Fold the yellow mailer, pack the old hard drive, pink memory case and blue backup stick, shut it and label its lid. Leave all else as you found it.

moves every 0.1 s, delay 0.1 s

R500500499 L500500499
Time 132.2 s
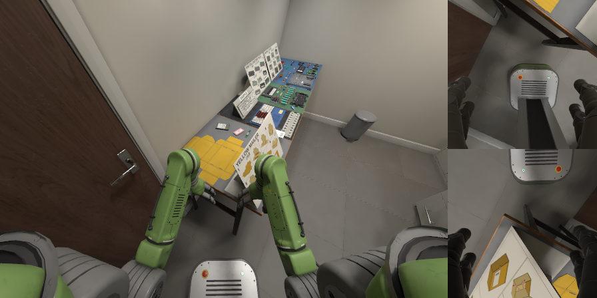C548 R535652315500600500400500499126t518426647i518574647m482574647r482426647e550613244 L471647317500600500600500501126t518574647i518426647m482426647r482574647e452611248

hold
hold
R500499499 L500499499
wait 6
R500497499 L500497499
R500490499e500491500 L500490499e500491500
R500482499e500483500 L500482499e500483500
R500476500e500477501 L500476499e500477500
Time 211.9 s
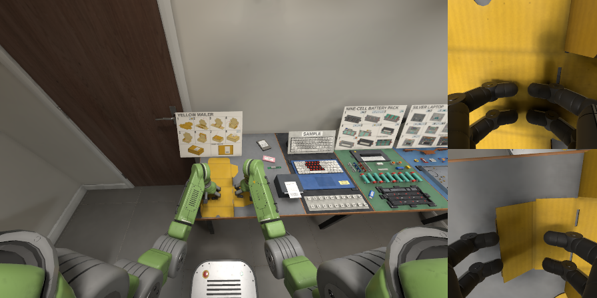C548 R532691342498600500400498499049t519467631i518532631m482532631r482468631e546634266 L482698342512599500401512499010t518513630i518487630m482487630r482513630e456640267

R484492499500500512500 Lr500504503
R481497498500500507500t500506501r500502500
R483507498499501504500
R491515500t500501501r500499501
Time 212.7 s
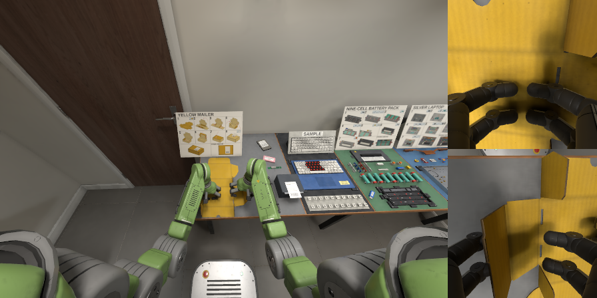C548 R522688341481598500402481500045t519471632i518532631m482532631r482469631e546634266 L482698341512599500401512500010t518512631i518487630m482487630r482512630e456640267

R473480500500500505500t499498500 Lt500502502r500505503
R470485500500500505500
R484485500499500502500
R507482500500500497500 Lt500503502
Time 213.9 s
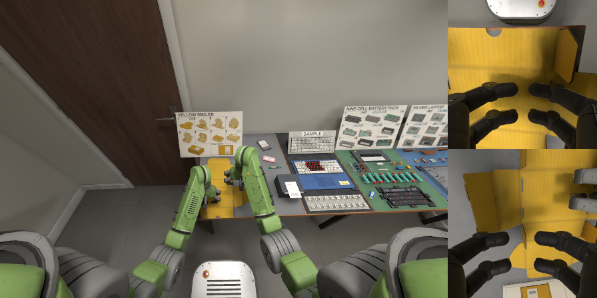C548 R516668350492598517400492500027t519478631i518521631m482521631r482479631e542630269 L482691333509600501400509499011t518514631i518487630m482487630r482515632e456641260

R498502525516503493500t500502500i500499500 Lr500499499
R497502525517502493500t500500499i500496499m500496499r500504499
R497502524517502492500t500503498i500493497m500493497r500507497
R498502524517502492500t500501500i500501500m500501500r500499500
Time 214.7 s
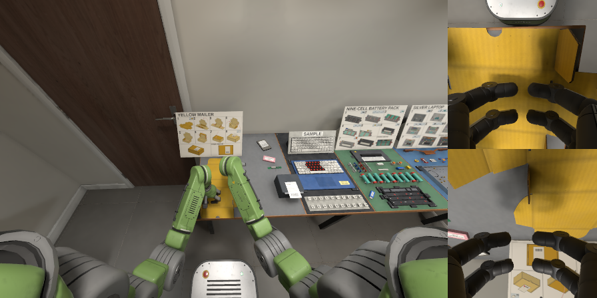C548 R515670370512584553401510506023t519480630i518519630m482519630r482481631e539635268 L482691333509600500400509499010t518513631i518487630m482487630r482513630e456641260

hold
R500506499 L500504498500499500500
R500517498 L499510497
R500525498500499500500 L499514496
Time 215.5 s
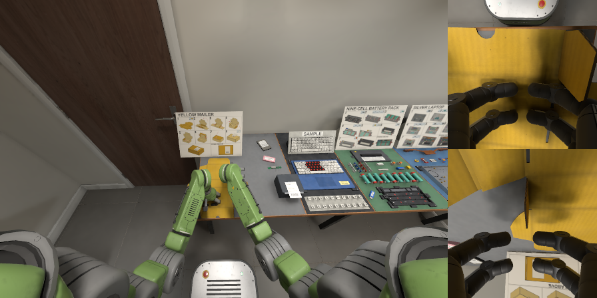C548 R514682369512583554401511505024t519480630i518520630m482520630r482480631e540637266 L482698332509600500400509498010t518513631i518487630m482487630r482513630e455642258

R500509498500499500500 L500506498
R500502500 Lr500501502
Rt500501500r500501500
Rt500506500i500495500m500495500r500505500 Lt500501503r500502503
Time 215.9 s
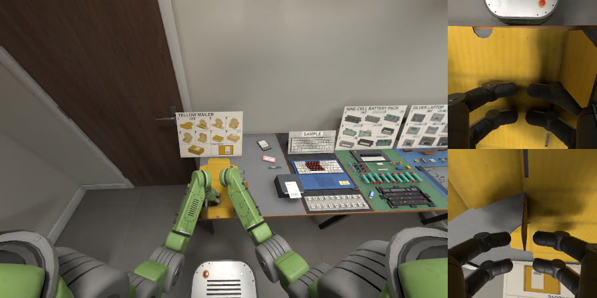C548 R514687369511583554401511505024t519480630i518520630m482520630r482480631e540638266 L482699333509600500400509498009t518512629i518487630m482487630r482512629e455642259

Lt500502503
Ri500495500m500495500r500505500
Rt500502500i500495500m500495500r500505500 Lt500502504r500503504
Rt500502500i500495500m500495500r500505500
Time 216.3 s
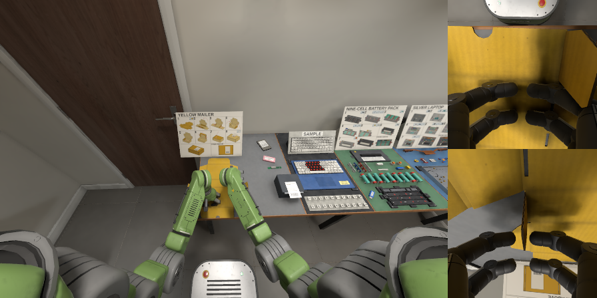C548 R514687369511583554401511505013t519486630i518515630m482515630r482485631e540638266 L482699333508600500400508498009t518512629i518487630m482487630r482512629e455642259

Rt500503500i500495500m500495500r500505500 L501505498t500503504r500503504
Rt500503500i500495500m500495500r500505500
Rt500504500i500495500m500495500r500505500 Lt500503504r500504504
Rt500504500i500495500m500495500r500505500
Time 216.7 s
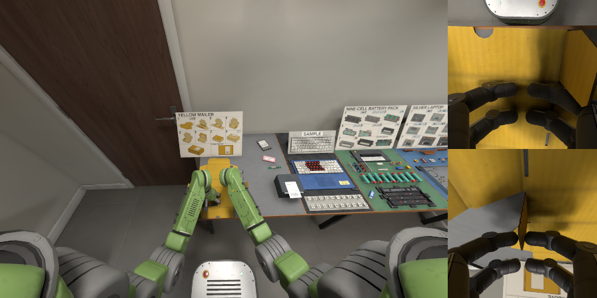C548 R514687369511583554401511505005t519489631i518510631m482510631r482491631e540638266 L482698333508600500400508498010t518512630i518487630m482487630r482512630e455642259

Rt500504500i500496500m500496500r500504500
R500498496501499500500t500500499i500499499m500499499r500502499
R499494491502498500500t500507494i500487491m500487491r500513491
R498493488502498500500t500515488i500477480m500477481r500523480
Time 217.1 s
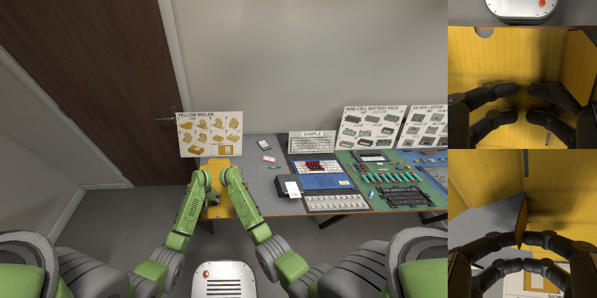C548 R514687369511583555401511504000t519491631i518507632m482507631r482494632e540638265 L482698333508600500400508498010t518513630i518487630m482487630r482512630e455642259

R499493486502498500500t500518485i500472475m500473476r500527475 Lt500503504r500504504
R499493486503497500500t500517487
R498496485503497500500t499518486i500472475m500473477r500528476 Lr500506504
R497498484502497501500 Lr500507504
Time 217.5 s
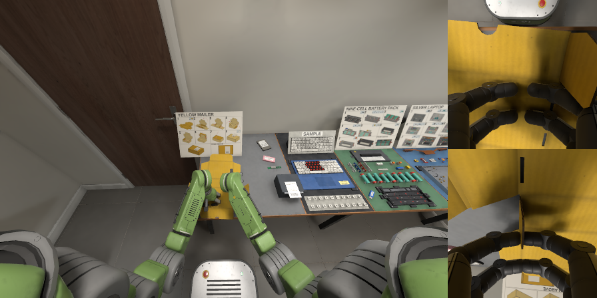C548 R513684364509581559401510501000t519493629i518506631m482505629r482495629e543639259 L482698333508600500400508498010t519513630i518487630m482487630r482511630e455642259

R496500483501497501500
R497502483501497500500i500471473 Lr500507504
R497505483502497500500 Lr500507504
R498509484501497500500
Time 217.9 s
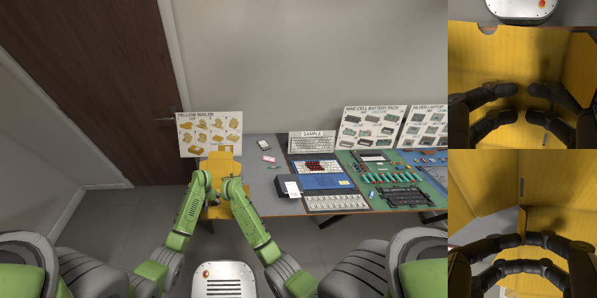C548 R512684358506578562401510498000t517493629i518506632m482505629r482495630e546640252 L482698333508600500400508498010t519513631i518487630m482487630r482512630e455642259

R499513484501497500500 Lr500508504
R499517485501497500500t501518488i500470470
R499520487500496500500
R500519492t501516491
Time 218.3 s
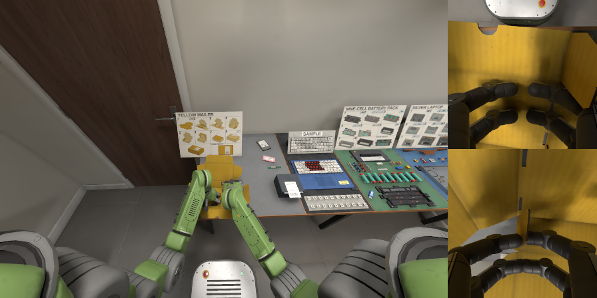C548 R512686352503575566401509494000t518493627i518508633m482505629r482495630e550641245 L482698333508600500400508498010t518513631i518487630m482487630r482513631e455642260

Rt500517490i500468471
R500511500499499499500
hold
R500508502
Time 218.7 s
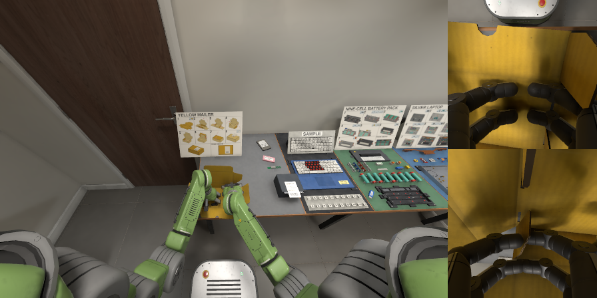C548 R511688350502575566401509493000t518494626i518509633m482505629r482495630e551641244 L482698334508600501400508498010t518513631i518487630m482487630r482514631e455642260

Lr500505503
Lt500504503i500499500m500498500r500506503
L498492497503500500500t500511502i500493500m500492500r500513502
L497472496508500502500t500513502m500493500r500514502
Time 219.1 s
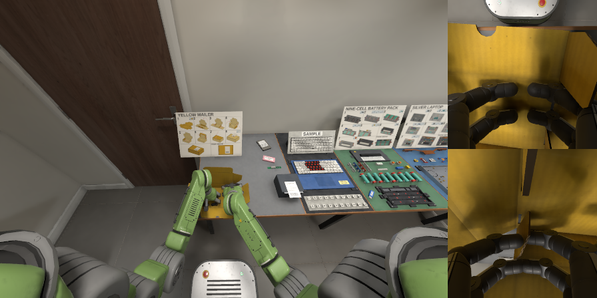C548 R511688350501575566401508492000t518494626i518509633m482505629r482495630e551641244 L482698333508600501400508498012t518514632i518486630m482486630r482515632e455642259

L495460495512500503500r500506499
L493463490513499505500t500503499r500497498
L490475486514498506500t500498498
L488485485515498507500t500496498r500496499
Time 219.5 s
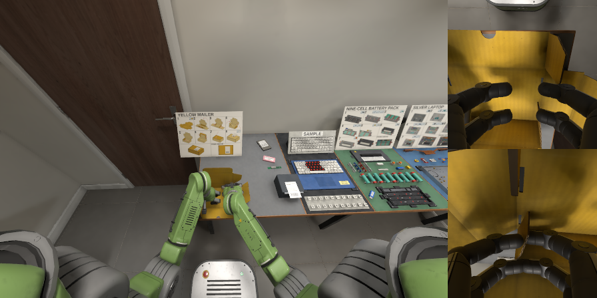C548 R512688350501575566401509492000t518494626i518509633m482506629r482496630e551641243 L480685330504599516400504498029t518525633i518480630m482480630r482525632e453642250

L487492484516498508500t500496498
L486494484516497508500t500497499
L487500485514497507500t500498500
Rt501516491i500468469 L490508488511498505500
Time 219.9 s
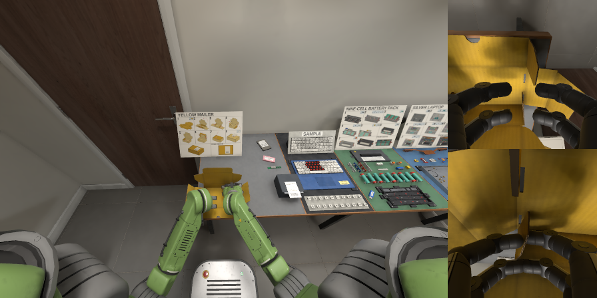C548 R511689350501575566401509492000t518494626i518509633m482506630r482496630e551641243 L474680325492592538400494495025t518521630i518480630m482480630r482521631e446642234

L494517493507499503500
L498523498
L500519500
hold
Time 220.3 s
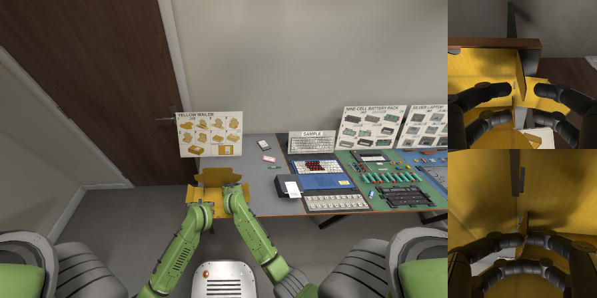C548 R512689350501575566401509492000t519494627i518508633m482506630r482496630e551641244 L471686322487587548401489492024t518520631i518480630m482480630r482521631e440641227

hold
Lt500499500i500501500m500501500r500498499
Lt500495500i500505500m500505500r500494499
Lr500495500
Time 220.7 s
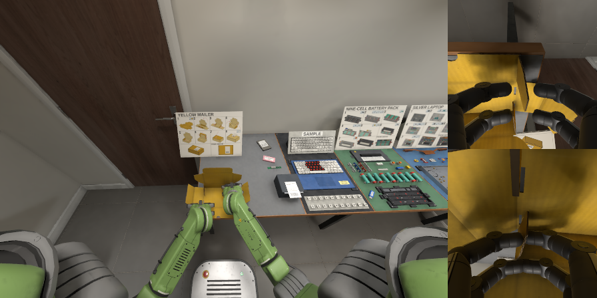C548 R512689350501575566401509492000t519494627i518508633m482506630r482496630e551641244 L471688321487587548401490492023t518519631i518480630m482481630r482520631e440641226

Lt500496500i500505500m500505500r500495500
Lt500497500i500505500m500505500r500495500
Lt500497500i500505500m500505500r500495500
Lt500497500i500505500m500505500r500495500
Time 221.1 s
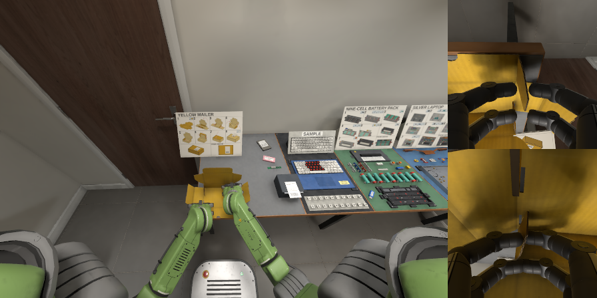C548 R512689350501575566401509492000t519494627i518508633m482506630r482496630e551641244 L471688321487587548401490492010t518513631i518488630m482488630r482513631e440641226

Lt500496500i500505500m500505500r500495500
Lt500496500i500505500m500505500r500495500
Lt500496500i500505500m500505500r500495500
Lt500496500i500504500m500504500r500496500
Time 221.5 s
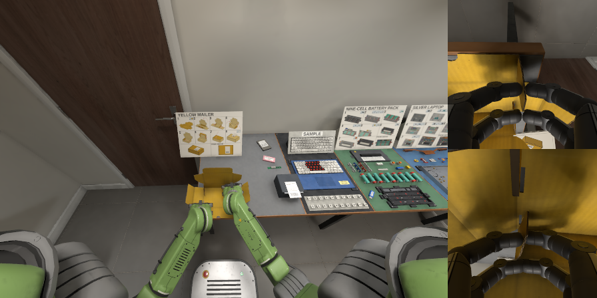C548 R512689350501575566401509492000t519494627i518508633m482506630r482496630e551641244 L471688321487587548401490492001t518509631i518492631m482493631r482508631e440641226

L500498504501500500500t500499498i500502498m500502498r500497498
L501495509503501500500t500492493i500514490m500514490r500486490
L502493513504500500500t500485487i500524480m500523480r500477480
L502493514504500500500t500482485i500527476m500528475r500472475
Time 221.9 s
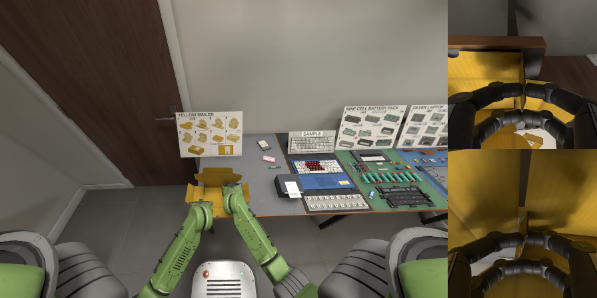C548 R512689350501575566401509492000t519494627i518508633m482506630r482496630e551641244 L471686324487586550401490492000t518508630i518494630m482495629r482506630e440641227

L502493515503500500500t500482486m500526477r500474477
Rt499517490i501469470 L502495517503500500500t500481486i500528475r500473477
L503498517
L504500518
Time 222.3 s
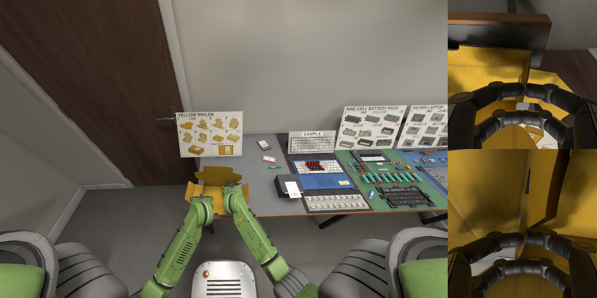C548 R512689350502575566401509492000t519494627i518508633m482506630r482496630e551641244 L472684330487584553401490492000t518508630i518494631m482495629r482505629e443642230

L503502517500499500500
Rt500517488i501469470 L502506516499499500500
L502511514498499499500
L502514513497499499500
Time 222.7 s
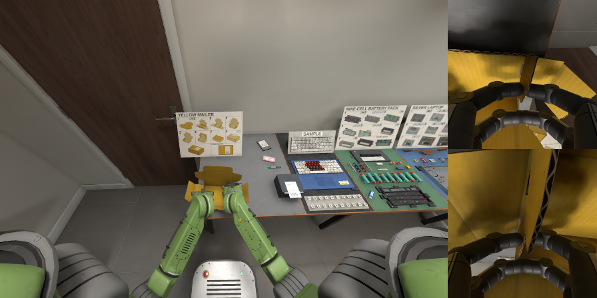C548 R512689351502575566401509492000t518493628i518508633m482506630r482496630e551641244 L472685337487584552401489493000t518508630i518494631m482495629r482505629e446643235

Ri501469471 L501517510497499500500
Ri501469471 L501519508497498500500
Ri501469471 L500516504497498499500i500527477
Rt500518487i501470471 Lt500480484i500526479
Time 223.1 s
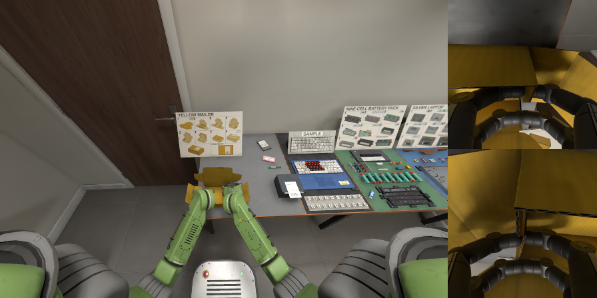C548 R512689350502575566401509492000t519493628i518507633m482506630r482496630e551641244 L472691341487587548401489493000t518509631i518495628m482495629r482505629e449643241

Ri501470471
Ri501470471
Rt500516489i501472475m500474480r500525479
Rt500508495i501485490m500487492r500513492
Rt500499500i500499500m500499500r500501500 Li500525480
Ri500501500m500501500r500499500
Rt500498500i500502500m500501500r500499500
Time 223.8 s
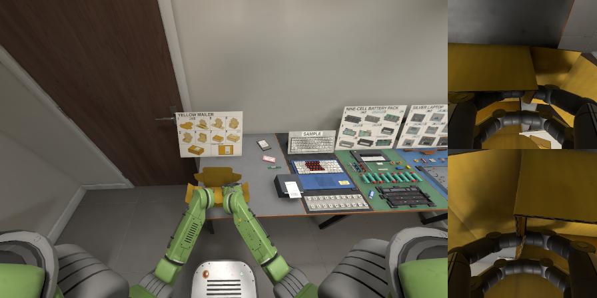C548 R512689350502575566401509492000t519493628i518507633m482506630r482496630e551641244 L472691341488587548401490493000t517509630i518495628m482495629r482505629e450643241

Rt500498500i500503500m500501500r500498500
Rt500496500i500504499m500502499r500496500
Rt500493502i500508499m500506500r500489501
Ri500506498r500487502
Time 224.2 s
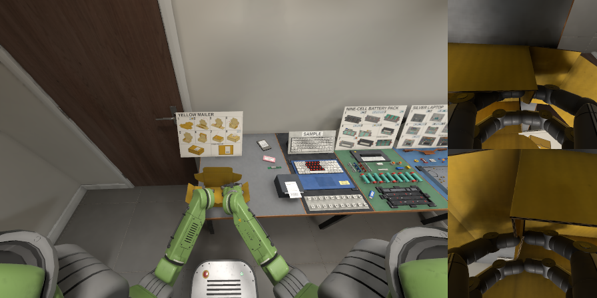C548 R512689350502575566401510492006t519488628i518511633m482509630r482494628e551641244 L473691341488587548401490493000t517509630i518495628m482495629r482505629e450643241

Rt500498502r500487503
Rt500500501i500501499m500502500r500488503
R502493498r500488504 Lt501480484i499525481
R502480496t499500500m500501500r500488505 L500504498500500501500
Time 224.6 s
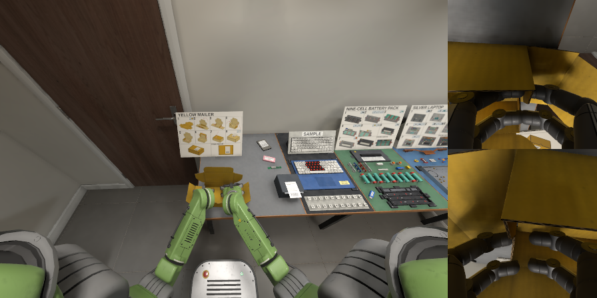C548 R511689350502576565401510491016t519483631i518516631m482514631r482488627e551641244 L473691341488587548401490492000t517508630i518495628m482495629r482505629e450643241

R502470491498501501500t499494500i500506500m500507500r500486503 L500504498
R503469484495501501500t500488500i500511500m500512500r500492500
R505477485491501502500t500485502i500515500m500516500r500491499
R508488491486501504500t500490501
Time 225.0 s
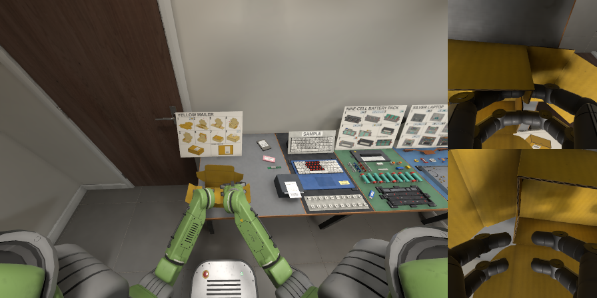C548 R512679346502578563401509492026t518478631i518520631m482520631r482473632e552640242 L473691341487587548401490492000t518508630i518495628m482495629r482505629e450643241

R509494495482501505500
R509496496481501504500
R509496497481501504500t500500499
R510497496481501505500
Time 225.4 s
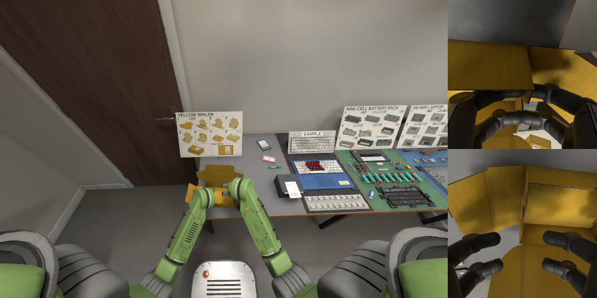C548 R516675342497590544400501492047t518468632i518531631m482532631r482468631e549638247 L473691341487587548401490492000t518508630i518495629m482495629r482505629e450643241

R509496496481501505500
R509497496481501504500 Lt500480483i499525481
R509496497481502504500
R510496496482502504500e498484526 Li499525482e500501499
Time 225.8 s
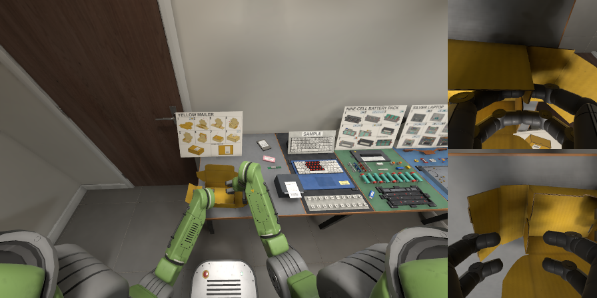C548 R520674340491598518401492494047t518468631i518532631m482532631r482468631e546634258 L473691341487587548401490492000t518508630i518495629m482495629r482505629e450643241

R507497497487501503500 Lt501480483i499525482
Li499525482
Li499525482
Li499525482
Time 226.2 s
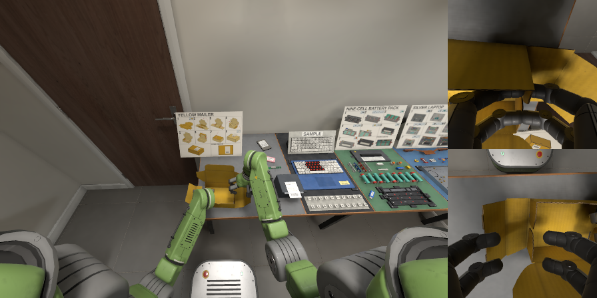C548 R522673338486599500401486498047t518468631i518532631m482532631r482468631e546630265 L473691341487587548401490492000t519508630i518495629m482495629r482505629e449644241

Li499525482
R516502498500501504500 Li499525482
R539505496500502509500 Li499525482
R553507495500504512500
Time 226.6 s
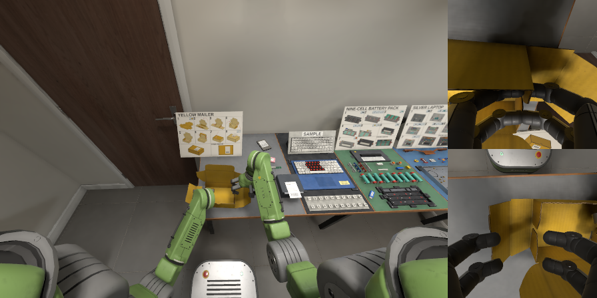C548 R527674338483598500402483499047t518468631i518532631m482532631r482468631e547630264 L473691341488587548401490492000t519508630i518495629m482495629r482505629e450644241

R555508495500504512500
R545520495500503509500
R530534496500502506500
R510540499500501503500
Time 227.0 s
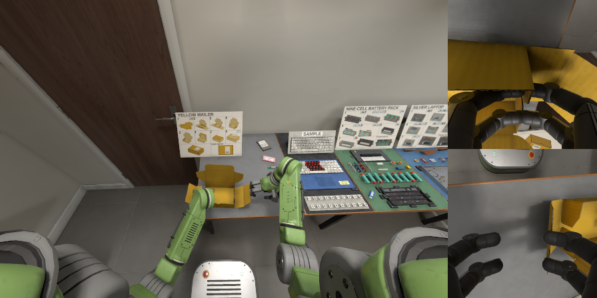C548 R547680336467594502406467504047t518468631i518532631m482532631r482468631e552632261 L472691341487587548401490493000t519508630i518495629m482495629r482505629e449644241

R492537500
R477523501500500500500
R467506502501500501500
R463494503
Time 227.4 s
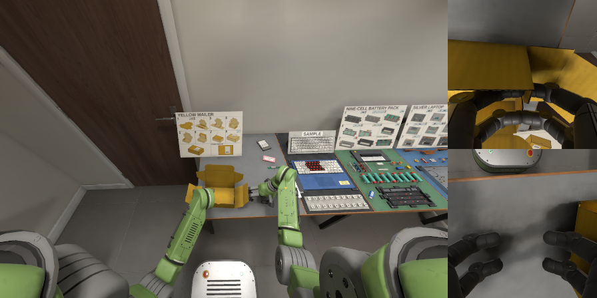C548 R542693336464593501407464504047t518468631i518532631m482532631r482468631e552636260 L472691341487587548401490493000t519508630i518495629m482495629r482505629e449644241

R463488502501500501500
R464486503500500502500
R464487503 Lt499480482i499525483
R464490504
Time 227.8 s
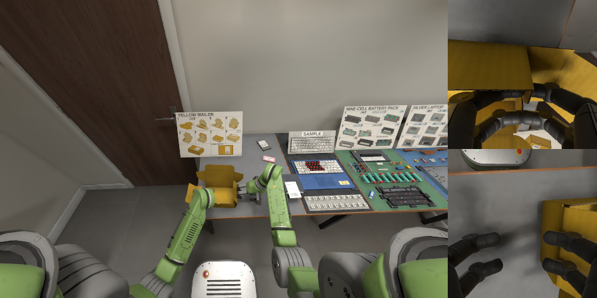C548 R527688338463593501407463504047t518468631i518531631m482532631r482468631e550636260 L473691341487587548401490492000t519508630i518495629m482495629r482505629e450644241

R464494504m500499500r500501500
R467498502500500500500t500504500i500496501m500496501r500505500
R473503501500500499500i500496501m500496501
R484506501500500496500m500495501r500505500
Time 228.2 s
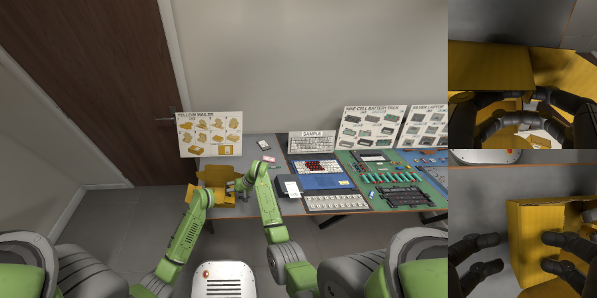C548 R512686339463593501407463504042t518470631i518528630m482529630r482470631e547636263 L472691341487587548401490492000t516509630i518495629m482495629r482505629e449644241

R494510500500500492500t500505499i500495500m500495500r500505499 Lt503479482i499525484
R500512500500500489500t500504500i500495501m500495500r500505500 Li499525484
R502513500500500488500t500500499i500499500m500499500r500502500 Lt501479482i498525484
R502513499500500488500t500501499i500496498m500496498r500505498 Li499524483
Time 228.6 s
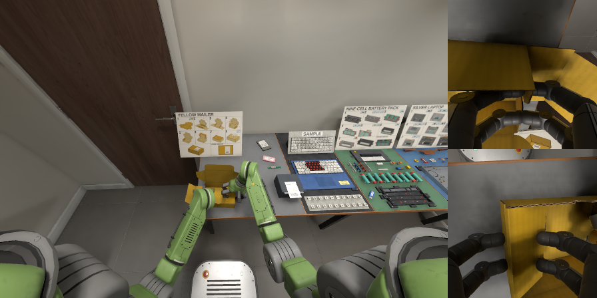C548 R510690340475597501403475504032t518474631i518522631m482523631r482475631e545636264 L472691341487587548401489493000t521509630i518495629m482495629r482505629e449644241

R503513499499500487500t500503499i500495498m500494498r500506498 Li499524483
R503512500500500487500 Lt499479481i499525483
R503512500500500487500t500504499i500495499m500495499r500505499 Li499525483
R504509499t500504499i500495499m500495499r500505499 Li499525483
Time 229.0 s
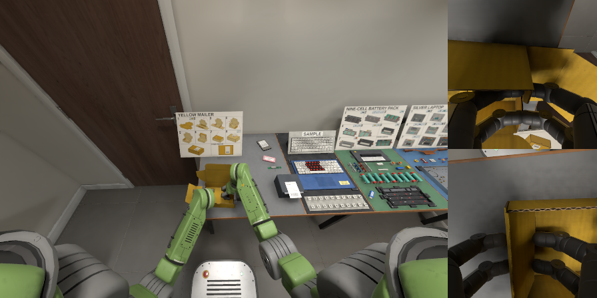C548 R513697340496600500400496505024t518477629i518518629m482518629r482480629e542635267 L473691341487587548401490493000t519508631i518495629m482495629r482505629e450644241

R504503499500500500500t500504500i500495499m500495499r500506499 Li499525482
Rt500504499i500494498m500494498r500507498
Rt500505499i500493498m500493498r500507498
Rt500505499i500492498m500492498r500507498 L500499499500500500500
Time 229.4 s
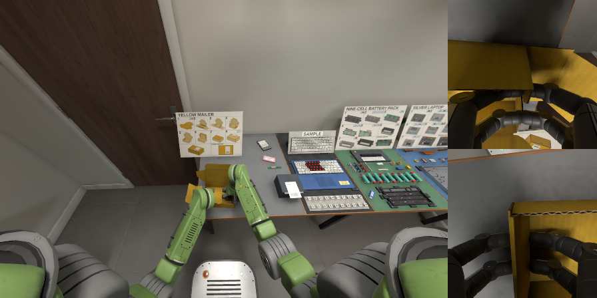C548 R514697339496600500400496505016t518482629i518514628m482514628r482485628e542635267 L473691341488587548401490492000t519508631i518495629m482495629r482505629e450644241

Rt500505499i500492497m500492497r500508497
Rt500504499i500493497m500493497r500509497
Rt500504499i500493497m500493497r500509497 L501500499
Rt500503498m500493496r500510496
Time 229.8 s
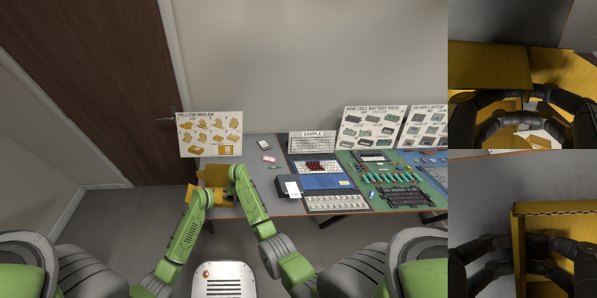C548 R514697339496600500400496505007t518486628i518509628m482510628r482487628e542635266 L472690341488587548401490493000t519508631i518495630m482495629r482505629e449644240

Rt500504498i500493496
Rm500493496r500511495
R499499499500500502500i500493495r500511494 L501501499
R501498499500500506500t500504498i500493495m500492495r500511494 L501504499500499501500
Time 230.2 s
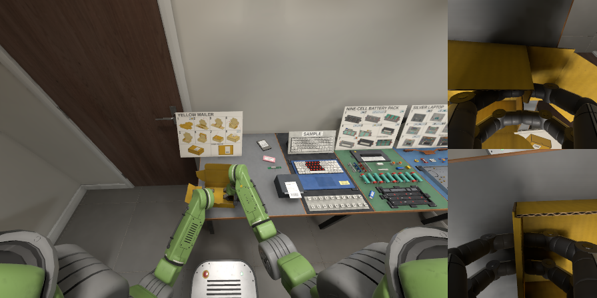C548 R514698339496600500400496505004t518488628i518508627m482508627r482488628e542635266 L472690341488587548401490493000t519508631i518495630m482495629r482505629e449644241

R502498499501500509500i500492495r500512494 L501506499500499502500
R502498499t500504498m500492495r500512494 Lt500480480i499525483
R501499499500500502500i500491494m500491494 L501505498
Rt500504498i500490493m500490493r500513493
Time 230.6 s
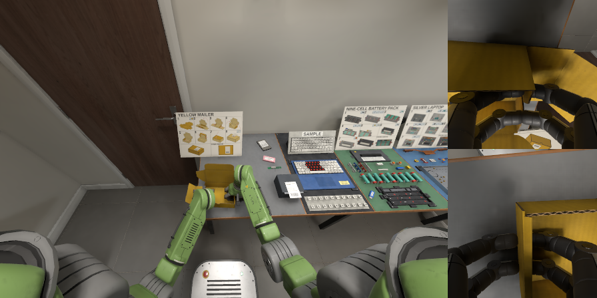C548 R514697339488599501401488505002t518489627i518508627m482508628r482489627e544636265 L473691341487587548401489493000t518508630i518495629m482495629r482505629e450644241

Rt500505497i500489492m500489492r500513492
Rt500503498i500492495m500492495r500509495
Rt500501500i500498499m500498499r500502499
Rt500499500i500501500m500501500r500499500 Li499525484
Rt500498500i500502500r500499500 Li499525484
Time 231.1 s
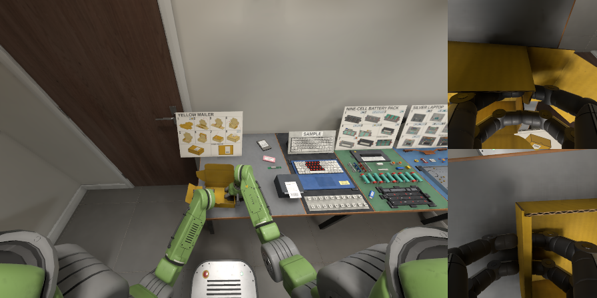C548 R514697339488599501401488505003t518489627i518508628m482508628r482489627e544636265 L473691341487587548401489492000t517508630i518495629m482495629r482505629e450644241

Rt500498500i500502500m500502500r500498500 Li499525484
Rt500498500i500502500m500502500r500498500 Li499525483
Rt500497499i500502499m500503499r500497499 Li499525483
Rt500499500i500502499r500498500 Li498525483
